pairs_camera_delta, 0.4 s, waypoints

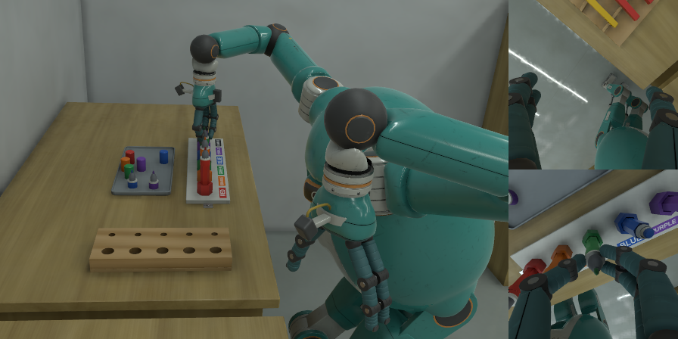R -136 -93 1518, -4 90 44, 32 -41 86, 15, tips 0 -16 145, 12 16 146, -12 16 146. L 105 156 746, -5 91 40, -65 -34 68, 126, tips 0 75 145, 12 -74 147, -12 -74 147. Base. Camera 653, 5 -91 -40

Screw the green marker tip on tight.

R: position x=+0 y=+0 z=+0 rotation rx=+0.3 ry=-5.4 rz=-2.4 grip=+4 thumb thumb_x=+0 thumb_y=-3 thumb_z=+0 index index_x=+0 index_y=+2 index_z=+0 middle middle_x=+0 middle_y=+2 middle_z=+0 | L: position x=+0 y=+0 z=+0 | base forward=+0 left=+0 turn_left=+0.0
